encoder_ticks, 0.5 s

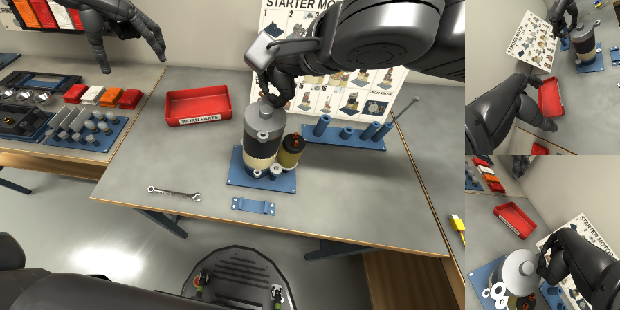R joints 112 31 -78 121 71 -78 62, 442 2 1018, 10 6 -99, 85 51 12, 1, tips 16 34 106, 18 56 108, 7 44 63, -10 42 57, -21 41 52. L joints 106 66 -63 101 111 -86 -14, 458 278 1064, 0 -1 -100, -57 82 -1, 94, tips 15 8 124, 24 -101 125, 6 -102 125, -10 -41 66, -21 -39 59. Torso joints 195. Base. Camera 140 15 1265, 53 12 -84, 17 -98 -2
3324,2400,1158,3420,2860,1158,2758,1,16,34,106,18,56,108,7,44,63,-10,42,57,-21,41,52,3250,2802,1330,3199,3307,1071,1888,94,15,8,124,24,-101,125,6,-102,125,-10,-41,66,-21,-39,59,195,0,0,2048

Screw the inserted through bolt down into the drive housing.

3324,2398,1157,3421,2857,1157,2762,4,16,32,107,18,58,108,7,45,63,-10,43,56,-21,42,51,3249,2802,1330,3199,3307,1071,1888,94,15,8,124,24,-101,125,6,-102,125,-10,-41,66,-21,-40,59,195,0,0,2048
